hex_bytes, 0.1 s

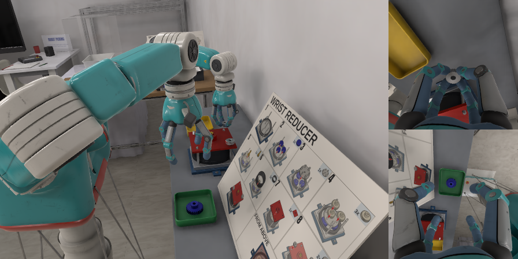R -42 318 567, 0 100 1, -84 0 54, 84, tips 0 -51 124, 46 0 123, 0 46 123, -46 0 123. L 76 444 966, -1 100 0, 93 1 36, 20, tips 0 17 121, 17 0 122, 0 -16 122, -17 0 122. Base. Camera 510, -3 43 90, 100 8 0

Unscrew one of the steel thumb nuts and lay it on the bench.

80080080080080080046E80080080080080080080080080080080080080E81D8C380680383CF66800800800800800800800800800800800800800800800
